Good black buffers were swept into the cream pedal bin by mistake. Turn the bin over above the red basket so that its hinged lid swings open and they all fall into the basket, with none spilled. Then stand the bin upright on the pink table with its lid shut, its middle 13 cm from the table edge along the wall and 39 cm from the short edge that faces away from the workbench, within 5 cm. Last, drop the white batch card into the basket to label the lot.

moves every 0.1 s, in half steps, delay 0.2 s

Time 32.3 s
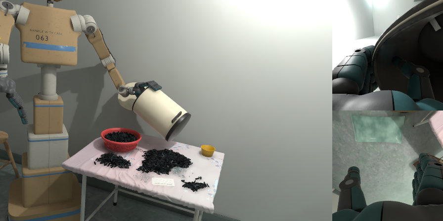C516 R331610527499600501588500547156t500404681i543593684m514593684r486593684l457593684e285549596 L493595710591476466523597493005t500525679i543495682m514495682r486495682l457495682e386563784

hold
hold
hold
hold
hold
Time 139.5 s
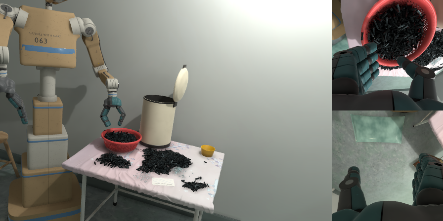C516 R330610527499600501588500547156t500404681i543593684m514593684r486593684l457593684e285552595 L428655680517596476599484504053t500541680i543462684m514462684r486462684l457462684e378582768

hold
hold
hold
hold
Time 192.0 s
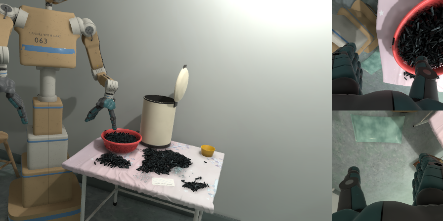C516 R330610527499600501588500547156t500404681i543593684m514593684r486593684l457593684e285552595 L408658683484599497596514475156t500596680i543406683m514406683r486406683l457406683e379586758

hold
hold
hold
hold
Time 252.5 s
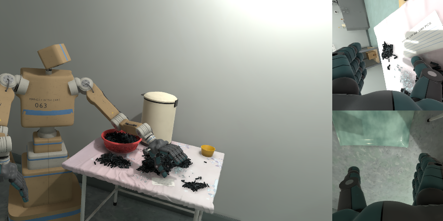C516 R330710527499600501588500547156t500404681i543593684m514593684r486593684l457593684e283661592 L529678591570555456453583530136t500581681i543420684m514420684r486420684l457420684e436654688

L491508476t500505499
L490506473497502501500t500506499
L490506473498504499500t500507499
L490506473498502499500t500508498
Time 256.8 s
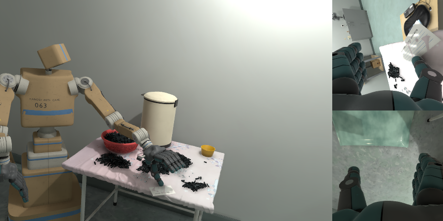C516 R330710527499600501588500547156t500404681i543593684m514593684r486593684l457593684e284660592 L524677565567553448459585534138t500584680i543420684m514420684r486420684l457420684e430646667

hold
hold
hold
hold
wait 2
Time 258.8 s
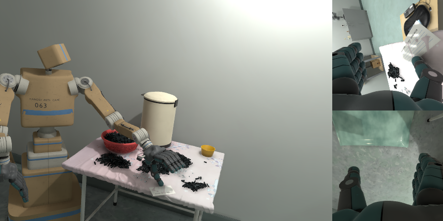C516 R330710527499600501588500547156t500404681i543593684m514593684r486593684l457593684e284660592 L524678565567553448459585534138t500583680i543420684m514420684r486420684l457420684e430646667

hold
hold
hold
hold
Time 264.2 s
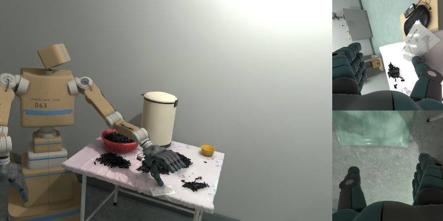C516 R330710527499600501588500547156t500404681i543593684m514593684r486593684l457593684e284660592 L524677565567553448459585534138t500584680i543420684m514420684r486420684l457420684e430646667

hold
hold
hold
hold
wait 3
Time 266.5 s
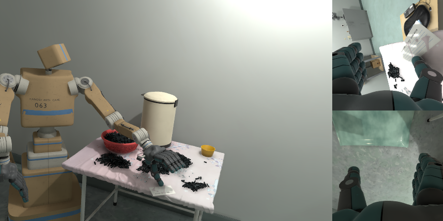C516 R330710527499600501588500547156t500404681i543593684m514593684r486593684l457593684e284660592 L524677565567553448459585534138t500584680i543420684m514420684r486420684l457420684e430646667

hold
hold
hold
hold
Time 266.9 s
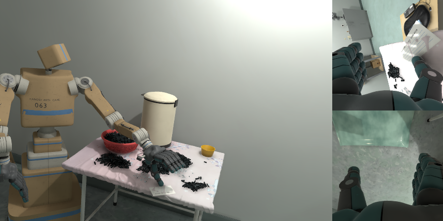C516 R330710527499600501588500547156t500404681i543593684m514593684r486593684l457593684e284660592 L524677565567553448459585534138t500584680i543420684m514420684r486420684l457420684e430646667

hold
hold
hold
hold
hold
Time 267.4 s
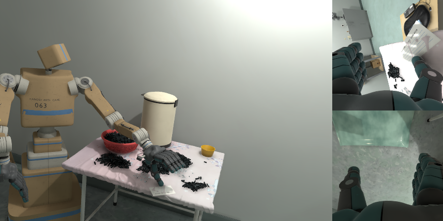C516 R330710527499600501588500547156t500404681i543593684m514593684r486593684l457593684e284660592 L524677565567553448459585534138t500584680i543420684m514420684r486420684l457420684e430646667

hold
hold
hold
hold
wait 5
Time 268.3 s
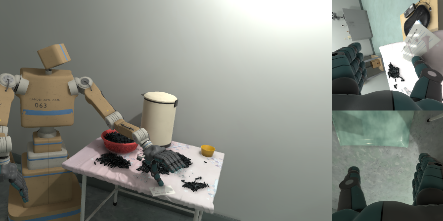C516 R330710527499600501588500547156t500404681i543593684m514593684r486593684l457593684e284660592 L524677565567553448459585534138t500584680i543420684m514420684r486420684l457420684e430646667

hold
hold
hold
hold
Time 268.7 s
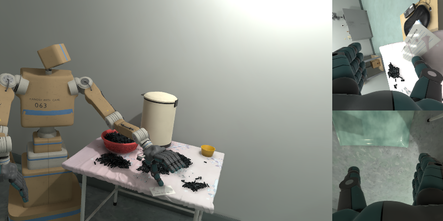C516 R330710527499600501588500547156t500404681i543593684m514593684r486593684l457593684e284660592 L524677565567553448459585534138t500584680i543420684m514420684r486420684l457420684e430646667

hold
hold
hold
hold
hold
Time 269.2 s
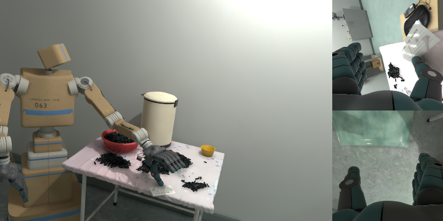C516 R330710527499600501588500547156t500404681i543593684m514593684r486593684l457593684e284660592 L524677565567553448459585534138t500584680i543420684m514420684r486420684l457420684e430646667

hold
hold
hold
hold
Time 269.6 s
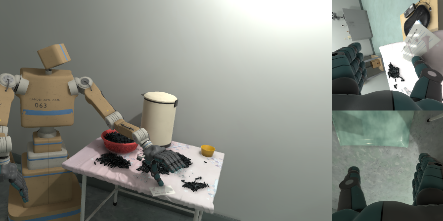C516 R330710527499600501588500547156t500404681i543593684m514593684r486593684l457593684e284660592 L524677565567553448459585534138t500584680i543420684m514420684r486420684l457420684e430646667

hold
hold
hold
hold
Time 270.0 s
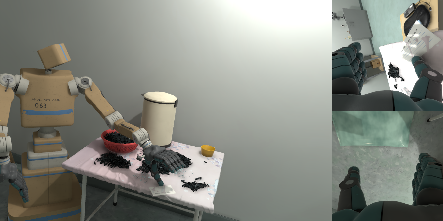C516 R330710527499600501588500547156t500404681i543593684m514593684r486593684l457593684e284660592 L524677565567553448459585534138t500584680i543420684m514420684r486420684l457420684e430646667

hold
Lt500507498
hold
hold
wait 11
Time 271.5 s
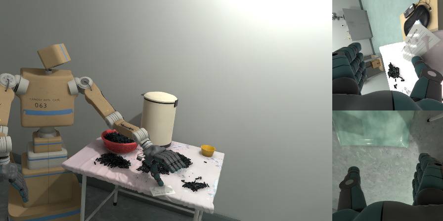C516 R330710527499600501588500547156t500404681i543593684m514593684r486593684l457593684e284660592 L524677565567553448459585534138t500583680i543420684m514420684r486420684l457420684e430646667

hold
hold
hold
Lt500508498
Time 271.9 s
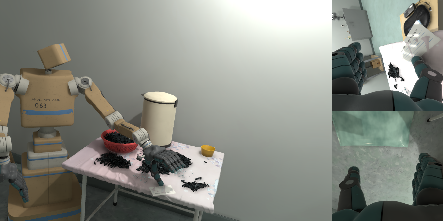C516 R330710527499600501588500547156t500404681i543593684m514593684r486593684l457593684e284660592 L524677565567553448459585534138t500583680i543420684m514420684r486420684l457420684e430646667

hold
Lt500508497
L496512503
hold
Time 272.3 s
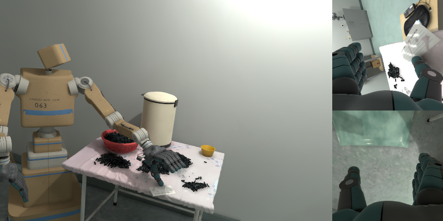C516 R330710527499600501588500547156t500404681i543593684m514593684r486593684l457593684e284660592 L524677565567553448459585534138t500583681i543420684m514420684r486420684l457420684e430646667

hold
hold
hold
hold
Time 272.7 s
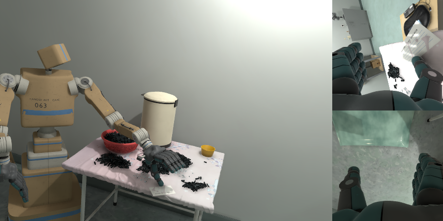C516 R330710527499600501588500547156t500404681i543593684m514593684r486593684l457593684e284660592 L524677565566554448459584534138t500583680i543420684m514420684r486420684l457420684e430646667

hold
hold
Lt500508498
hold
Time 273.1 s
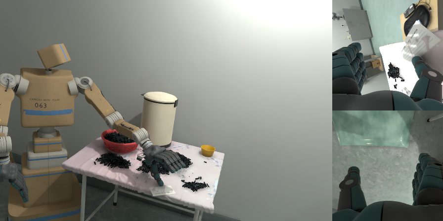C516 R330710527499600501588500547156t500404681i543593684m514593684r486593684l457593684e284660592 L524677565566553448459585534138t500584680i543420684m514420684r486420684l457420684e430646667

hold
hold
hold
hold
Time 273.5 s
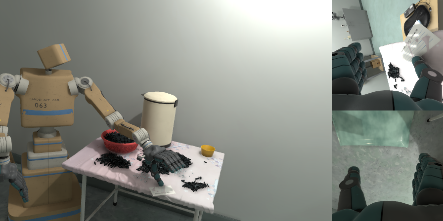C516 R330710527499600501588500547156t500404681i543593684m514593684r486593684l457593684e284660592 L524677565567553448459585534138t500584680i543420684m514420684r486420684l457420684e430646667

hold
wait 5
Lt500507498
hold
hold
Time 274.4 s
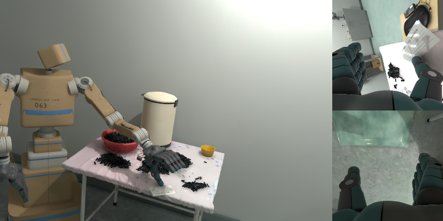C516 R330710527499600501588500547156t500404681i543593684m514593684r486593684l457593684e284660592 L524677565566553448459585534138t500584680i543420684m514420684r486420684l457420684e430646667

hold
hold
hold
hold
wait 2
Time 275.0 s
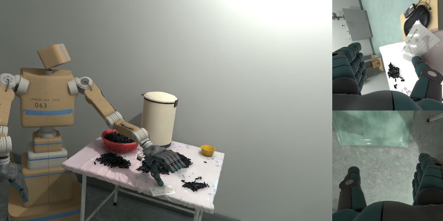C516 R330710527499600501588500547156t500404681i543593684m514593684r486593684l457593684e284660592 L524677565566553448459584534138t500584680i543420684m514420684r486420684l457420684e430646667

hold
hold
hold
hold
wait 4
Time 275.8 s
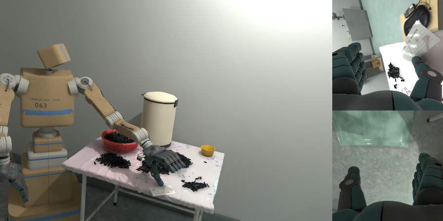C516 R330710527499600501588500547156t500404681i543593684m514593684r486593684l457593684e284660592 L524677565566553448459584534138t500584680i543420684m514420684r486420684l457420684e430646667

hold
hold
hold
hold
hold
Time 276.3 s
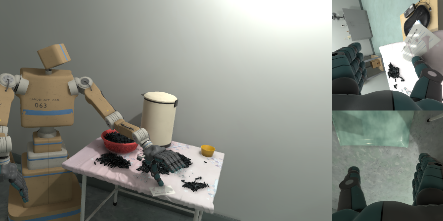C516 R330710527499600501588500547156t500404681i543593684m514593684r486593684l457593684e284660592 L524677565566553448459584534138t500584680i543420684m514420684r486420684l457420684e430646667

hold
hold
hold
hold
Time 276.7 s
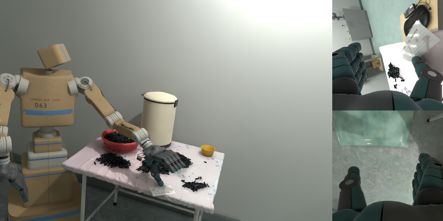C516 R330710527499600501588500547156t500404681i543593684m514593684r486593684l457593684e284660592 L524677565566553448459584534138t500584680i543420684m514420684r486420684l457420684e430646667

hold
hold
hold
hold
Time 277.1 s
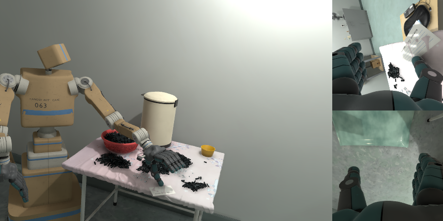C516 R330710527499600501588500547156t500404681i543593684m514593684r486593684l457593684e284660592 L524677565566553448459584534138t500584680i543420684m514420684r486420684l457420684e430646667

hold
hold
hold
hold
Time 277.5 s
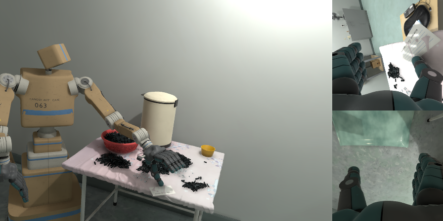C516 R330710527499600501588500547156t500404681i543593684m514593684r486593684l457593684e284660592 L524677565566553448459584534138t500584680i543420684m514420684r486420684l457420684e430646667

hold
hold
hold
Lt500506499
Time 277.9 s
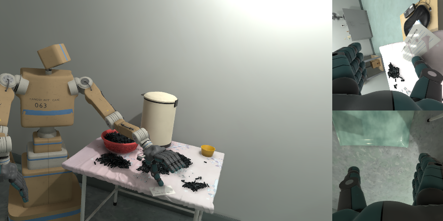C516 R330710527499600501588500547156t500404681i543593684m514593684r486593684l457593684e284660592 L524677565566553448459584534138t500584680i543420684m514420684r486420684l457420684e430646667

hold
hold
Lt500507498
hold
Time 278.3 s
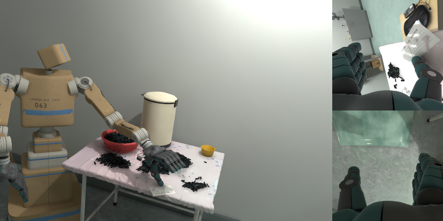C516 R330710527499600501588500547156t500404681i543593684m514593684r486593684l457593684e284660592 L524677565566554448459584534138t500583681i543420684m514420684r486420684l457420684e430646667

hold
hold
Lt500507497
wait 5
Lt500508498
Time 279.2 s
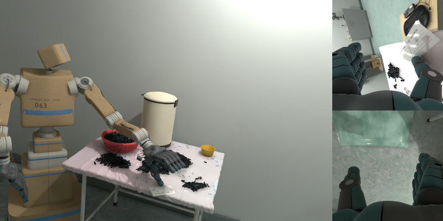C516 R330710527499600501588500547156t500404681i543593684m514593684r486593684l457593684e284660592 L524678565566554448459584534138t500583680i543420684m514420684r486420684l457420684e430646667

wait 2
L496494505495500497500
L493478506493500497500
L490472498494500495500
R496494503 L486472487494502493500t500500499
L483486474494504493500t500496501
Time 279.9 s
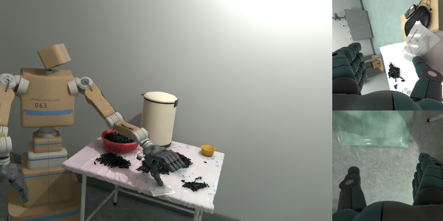C516 R330710527499600501588500547156t500404681i543593684m514593684r486593684l457593684e283661592 L524676565567552447459585533142t500587679i543420684m514420684r486420684l457420684e431647668

L485498471494504495500t500494502
L488508479497502496500
L491512491
L493512501
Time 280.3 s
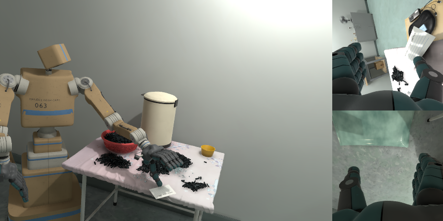C516 R330710527499600501588500547156t500404681i543593684m514593684r486593684l457593684e283661592 L522674561567548443463588531142t500588679i543420684m514420684r486420684l457420684e429647666

L493508506t500499500
L484504506500498500500
L475502506501496503500
L469500510501494503500
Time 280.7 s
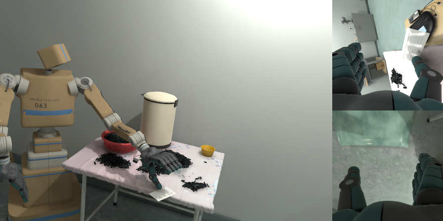C516 R330710527499600501588500547156t500404681i543593684m514593684r486593684l457593684e283661592 L520677559568546443465589530137t500583681i543420684m514420684r486420684l457420684e428648665

L465500513
L464500512502496501500t500503499
L464500510503494504500
L464500510503494504500t500504499
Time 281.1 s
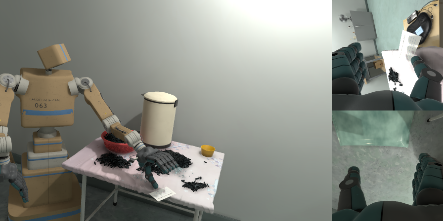C516 R330710527499600501588500547156t500404681i543593684m514593684r486593684l457593684e283661592 L515677560569547445463588529136t500581681i543420684m514420684r486420684l457420684e426653667

L467498509t500505499
L480488506502496501500
L488474501t500500499i500502500m500502500r500502500l500502500
L481456493500494500500t500492500i500508500m500508500r500508500l500508500
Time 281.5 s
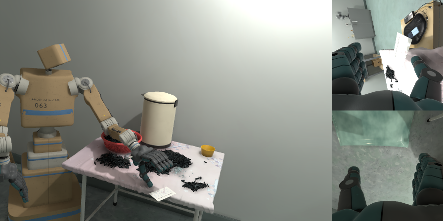C516 R330710527499600501588500547156t500404681i543593684m514593684r486593684l457593684e283661592 L508677562570549448461587529136t500582681i543420684m514420684r486420684l457420684e423657669

L467450487500488500500t500488500i500511500m500511500r500511500l500511500
L449468483500484500500t500488500i500511500m500511500r500511500l500511500
L436494486502482501500t500488500i500511500m500511500r500511500l500511500
L432510490501482503500t500488500i500511500m500511500r500511500l500511500
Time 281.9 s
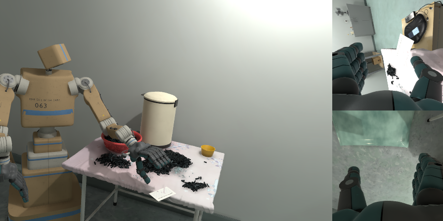C516 R330710527499600501588500547156t500404681i543593684m514593684r486593684l457593684e283661592 L504671560572550452459587527127t500579680i543426684m514426684r486426684l457426684e421656665

L433516493501482503500t500488500i500511500m500511500r500511500l500511500
L440530496503482504500t500488500i500511500m500511500r500511500l500511500
L453540498502480501500t500488500i500511500m500511500r500511500l500511500
L470546499502484501500t500488500i500512500m500512500r500512500l500512500
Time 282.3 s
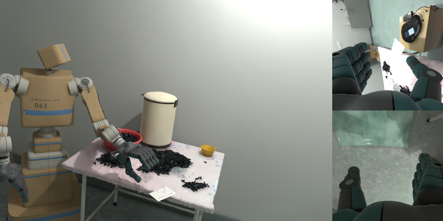C516 R330710527499600501588500547156t500404681i543593684m514593684r486593684l457593684e283661592 L490672558577551462453586522102t500566680i543439684m514439684r486439684l457439684e411659658

L485542500500490500500t500488500i500512500m500512500r500512500l500512500
L495524502t500488500i500512500m500512500r500512500l500512500
Lt500488500i500505500m500505500r500505500l500505500
L498494504500500500500t500495500i500505500m500505500r500505500l500505500
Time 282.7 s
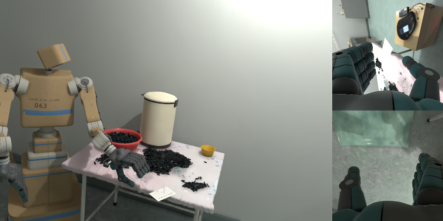C516 R330710527499600501588500547156t500404681i543593684m514593684r486593684l457593684e283661592 L483682557580552472451585517076t500554680i543452684m514452684r486452684l457452684e403659654

Lt500495500i500503500m500503500r500503500l500503500
L501496503t500499500i500501500m500501500r500501500l500501500
Lt500492499i500503499m500503499r500503499l500503499
L499496502t500497500i500502500m500502500r500502500l500502500
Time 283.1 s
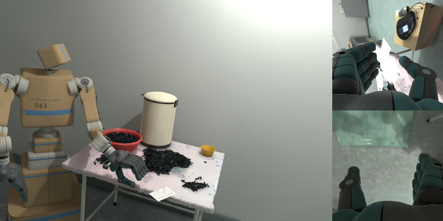C516 R330710527499600501588500547156t500404681i543593684m514593684r486593684l457593684e283661592 L483683557581552472451585517062t500546681i543459684m514459684r486459684l457459684e403660654

Lt500495499i500503499m500503499r500503499l500503499
Lt500499500i500501500m500501500r500501500l500501500
hold
Li500499500m500499500r500499500l500499500
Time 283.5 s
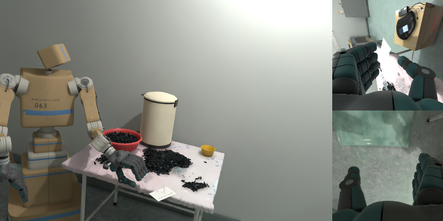C516 R330710527499600501588500547156t500404681i543593684m514593684r486593684l457593684e283661592 L483684557581552472450585517054t500542680i543462684m514462684r486462684l457462684e403660654

hold
hold
hold
hold
hold
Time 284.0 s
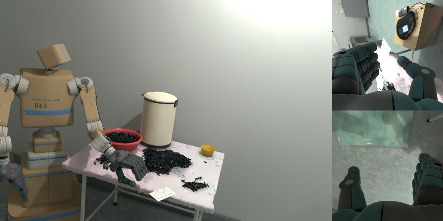C516 R330710527499600501588500547156t500404681i543593684m514593684r486593684l457593684e283661592 L483684557581552472450585517054t500542680i543461683m514461683r486461683l457461683e403660654

hold
hold
hold
hold
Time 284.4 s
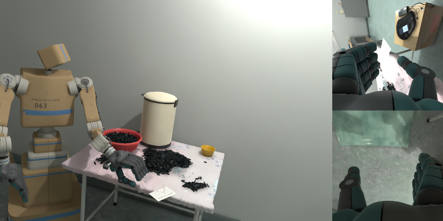C516 R330710527499600501588500547156t500404681i543593684m514593684r486593684l457593684e283661592 L483684557581552472450585517054t500542680i543461683m514461683r486461683l457461683e403660654

hold
hold
hold
hold
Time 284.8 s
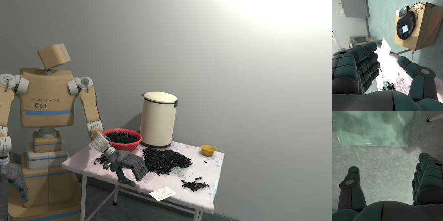C516 R330710527499600501588500547156t500404681i543593684m514593684r486593684l457593684e283661592 L483684557581552472450585517054t500542680i543461683m514461683r486461683l457461683e403660654

hold
hold
hold
hold
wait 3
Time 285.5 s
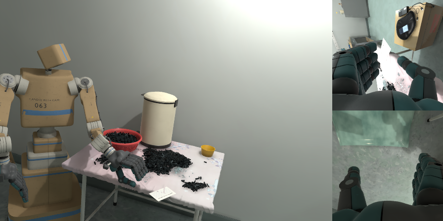C516 R330710527499600501588500547156t500404681i543593684m514593684r486593684l457593684e283661592 L483684557581552472450585517054t500542680i543461683m514461683r486461683l457461683e403660654

hold
hold
hold
hold
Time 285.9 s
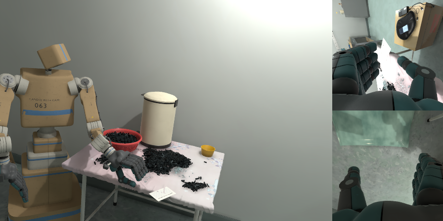C516 R330710527499600501588500547156t500404681i543593684m514593684r486593684l457593684e283661592 L483684557581552472450585517054t500542680i543461683m514461683r486461683l457461683e403660654

hold
hold
hold
hold
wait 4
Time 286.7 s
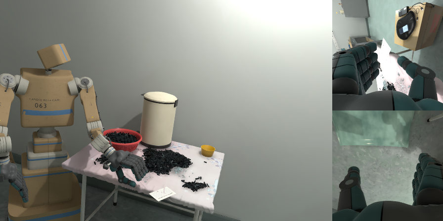C516 R330710527499600501588500547156t500404681i543593684m514593684r486593684l457593684e283661592 L483684557581552472450585517054t500542680i543461683m514461683r486461683l457461683e403660654

hold
hold
hold
hold
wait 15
